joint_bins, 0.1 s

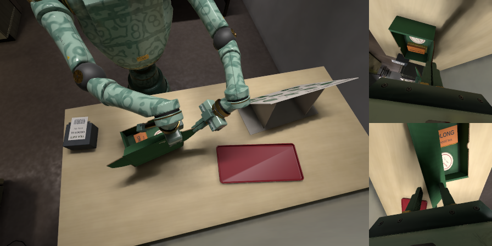R joints 77 -3 -56 48 98 -127 -4, 582 -30 224, 0 0 -100, -100 0 0, 42. L joints 63 19 -45 62 114 -97 -33, 584 76 202, -1 -67 -74, 100 1 -2, 2. Torso joints 372. Base. Camera 785 -77 853, -34 17 -92, 41 91 2

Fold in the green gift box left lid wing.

128 128 128 128 127 129 128 37 128 128 128 128 128 128 128 0 128 128 128 128
